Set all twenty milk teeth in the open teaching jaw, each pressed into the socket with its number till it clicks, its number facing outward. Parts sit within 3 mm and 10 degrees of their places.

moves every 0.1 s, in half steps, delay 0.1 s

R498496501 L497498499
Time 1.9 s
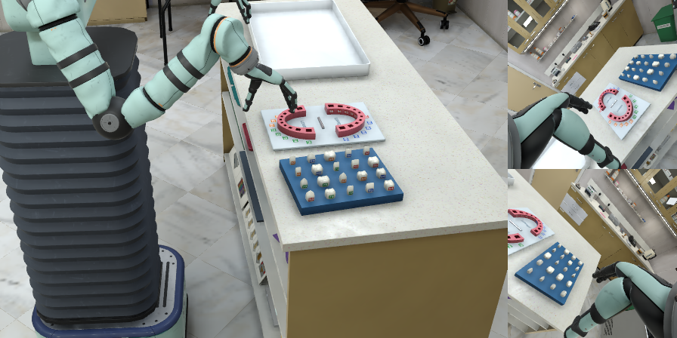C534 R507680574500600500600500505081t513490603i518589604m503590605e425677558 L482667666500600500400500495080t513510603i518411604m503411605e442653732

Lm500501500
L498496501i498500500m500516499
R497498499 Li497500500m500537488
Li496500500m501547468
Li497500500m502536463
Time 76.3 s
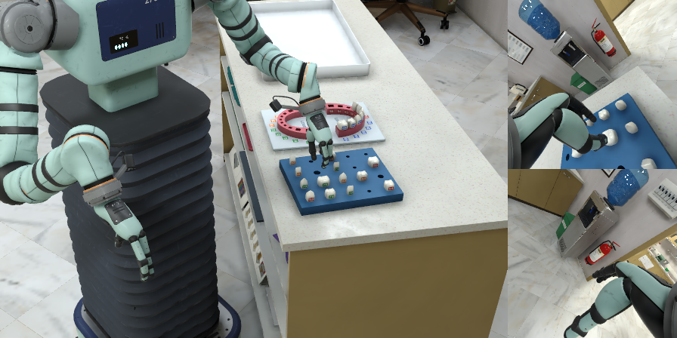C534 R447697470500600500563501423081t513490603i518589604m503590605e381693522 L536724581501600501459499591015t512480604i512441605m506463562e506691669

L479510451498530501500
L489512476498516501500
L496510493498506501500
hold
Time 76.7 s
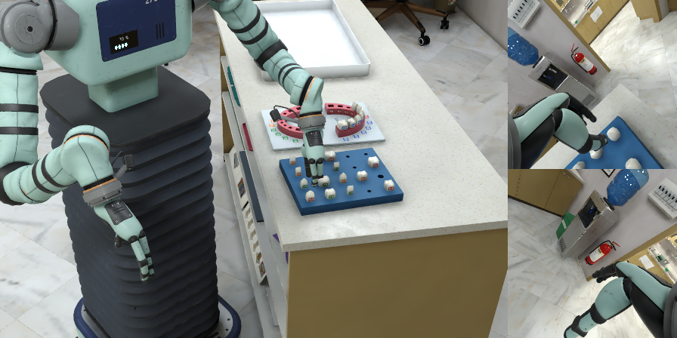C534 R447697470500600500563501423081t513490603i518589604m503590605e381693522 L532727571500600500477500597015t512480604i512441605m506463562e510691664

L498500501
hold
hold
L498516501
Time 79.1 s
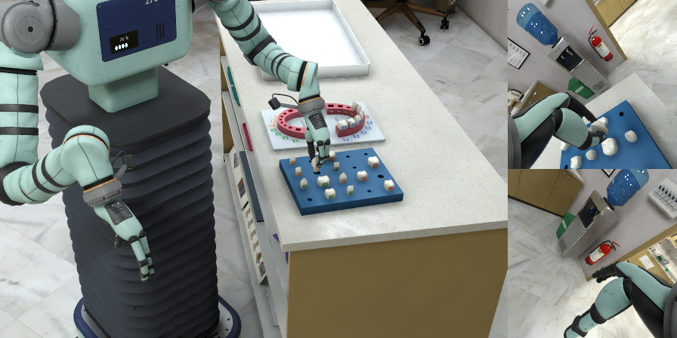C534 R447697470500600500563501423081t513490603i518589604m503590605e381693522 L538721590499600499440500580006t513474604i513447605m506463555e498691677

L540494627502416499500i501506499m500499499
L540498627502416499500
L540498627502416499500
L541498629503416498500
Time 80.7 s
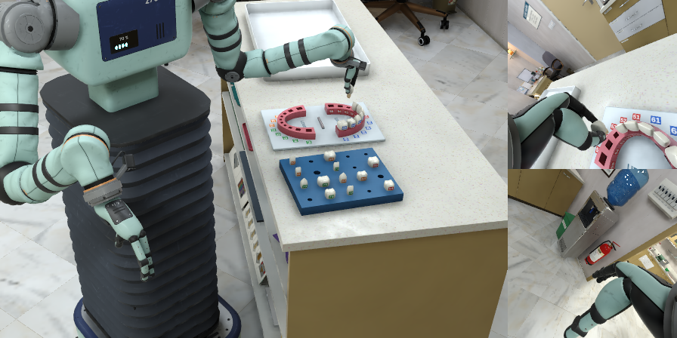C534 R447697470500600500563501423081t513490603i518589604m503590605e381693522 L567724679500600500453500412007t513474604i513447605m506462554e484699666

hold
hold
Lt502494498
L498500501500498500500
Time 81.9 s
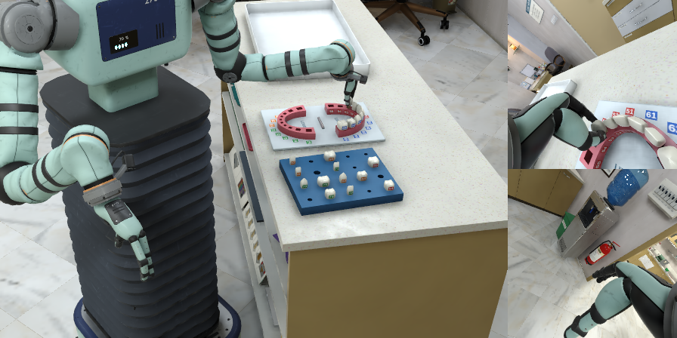C534 R447697470500600500563501423081t513490603i518589604m503590605e381693522 L567735679500600500458500409007t514474604i513447605m506462554e483699665

L498506501t500501500i500499500
Lt500502500i500499500
L497488499t500502500i500498500
L496478501t499498501i500503500m499501508
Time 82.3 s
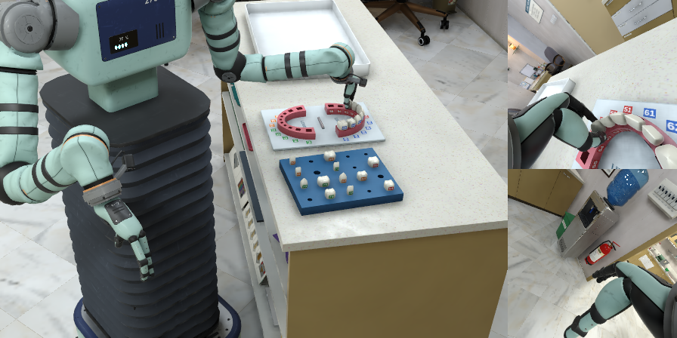C534 R447697470500600500563501423081t513490603i518589604m503590605e381693522 L567735679500600500458500409010t514476604i513445606m506462554e483700665

L498478501t499496501i500505500
L498486501t499496500
Lt499494500i500506500
Lt500494500i501506500
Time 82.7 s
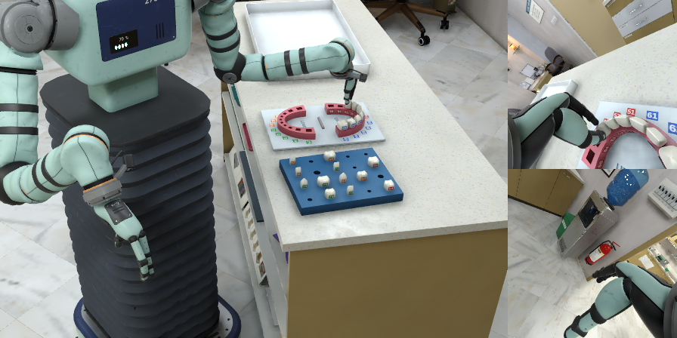C534 R447697470500600500563501423081t513490603i518589604m503590605e381693522 L567732679500600500458500409003t513472605i513450606m505463562e483700665

Lt500495500i501506500
Lt500494500i500501500
Lt500497499i500505498
Lt501493497i501509496m500500498
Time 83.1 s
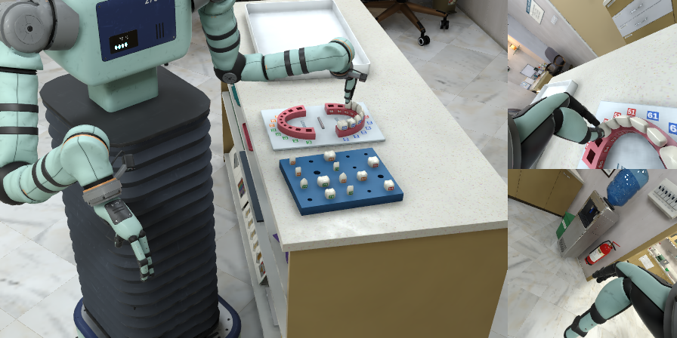C534 R447697470500600500563501423081t513490603i518589604m503590605e381693522 L567732679500600500458500409000t512468605i513452606m505463562e483700665

Li502510496m500500497
L498500501t501492497i502510497
L500504500i501509498m500500497e500496507
L499510498
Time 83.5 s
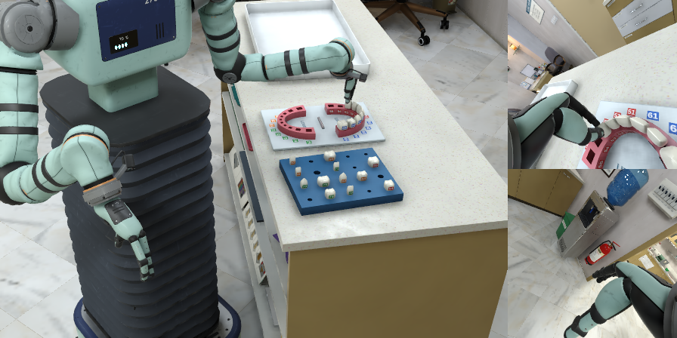C534 R446697470500600500563500423081t513490603i518589604m503590605e381693522 L567733679500600500458501409000t512468604i514453606m505463559e483699665

L497518499m501500497
L497526499498500501500
L500524500
Lm500500498
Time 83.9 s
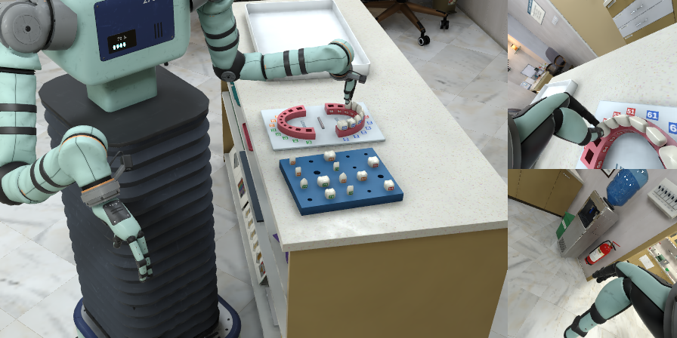C534 R446697470500600500564500423081t513490603i518589604m503590605e381693522 L567733679501600501458501409000t512468604i513452607m506463556e483699666

hold
hold
L499490498t501496499i501505498
L499462496498504501500t500499500i500500501m500500501
L503456476498518501500t500503500i500499500
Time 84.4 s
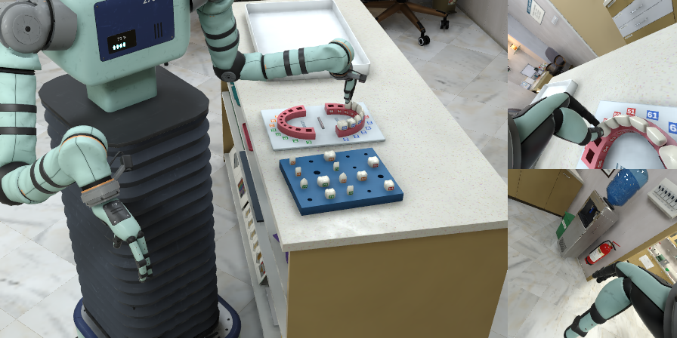C534 R446697470500600500563501423081t513490603i518589604m503590605e381693522 L567731679500600500457500410000t513465603i514454606m506463555e483700665

L505464451500536500500t500507501i499493501m500500502e497494517
L508474420500558500500t500512501i499490500m500501503e494488533
L513480397500576500500t500515500i499487499m500501503e497484543
L514488389498584501500t500510500i500490499m500501503e507478546
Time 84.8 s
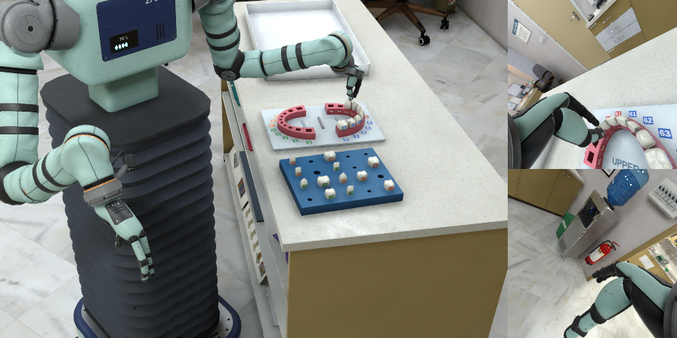C534 R446697470500600500563501423081t513490603i518589604m503590605e381693522 L569725665500600501429500429006t513474605i513447606m506464558e482697670

L516494388498584501500i500495499m500501503e521474546
L516496388497584499500m500500502
L514496389496586501500m500499502
L513496387496586501500
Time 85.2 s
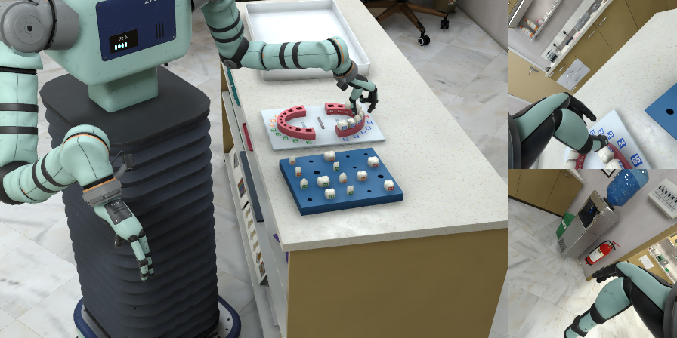C534 R447697470500600500563501423081t513490603i518589604m503590605e381693522 L573724640500600501401500486017t513482604i513440605m506464561e490692678

L515496386497586499500
L515496386497586499500
L515498386497584499500
L516498388496584501500
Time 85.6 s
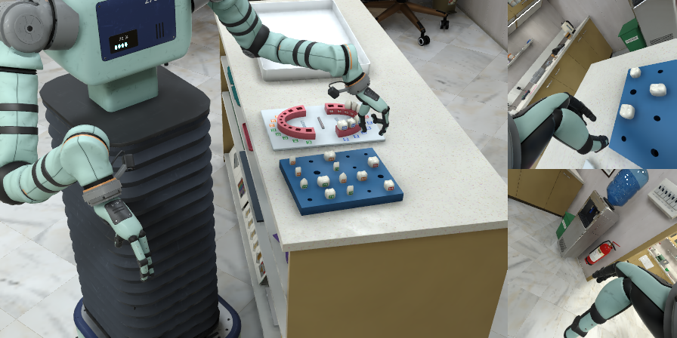C534 R447697470500600500563500423081t513490603i518589604m503590605e381693522 L576724615500600501413500549018t513482604i513440605m506463562e507685678

L517496390497584502500e588470452
L515496398498578501500e578478437
L512496407497568499500e564484430
L508502430497552499500
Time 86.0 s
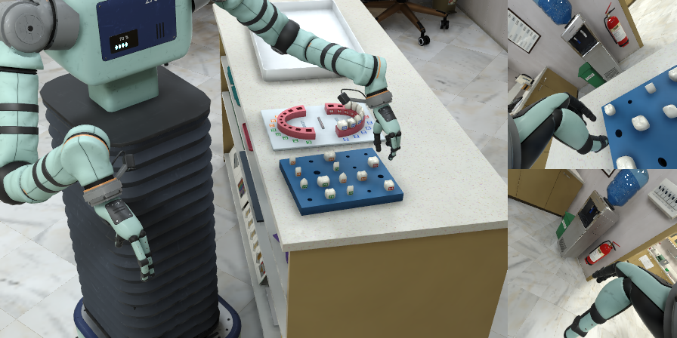C534 R447697470499600500563501423081t513490603i518589604m503590605e381693522 L580725591500600501456499590018t513482604i513440605m506463562e525680665

L505508453497536499500
L502510477497518499500
L499508496
L498504501500500500500
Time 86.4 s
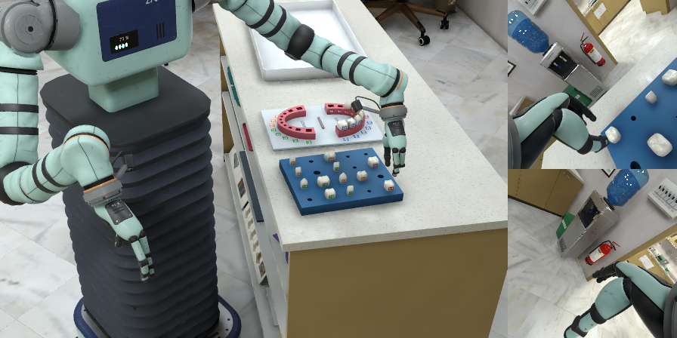C534 R447697470500600500563501423081t513490603i518589604m503590605e381693522 L581727582500600500478500597018t513482604i513440605m506463562e528680659

hold
hold
L497516502
L497534502
